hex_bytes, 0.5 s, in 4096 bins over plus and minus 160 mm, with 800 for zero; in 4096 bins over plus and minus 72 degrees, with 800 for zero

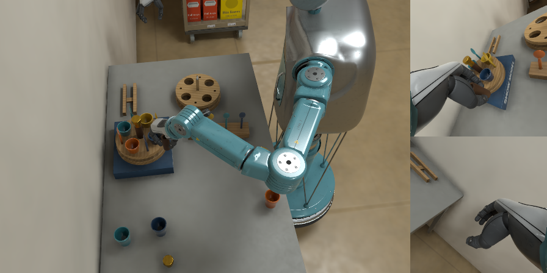R -237 1033 1350, 1 100 0, -98 1 -20, 44, tips 15 17 125, 21 76 126, 5 76 125. L -140 1019 713, 0 100 -1, 84 0 -55, 18, tips 15 -30 124, 21 -63 125, 4 -62 125. Base. Camera 1170, -1 81 59, 100 2 0

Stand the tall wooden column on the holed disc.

80080080080080080088F800800800800800800800800800D8463F748803802800F8F800800800800800800800800800800800800
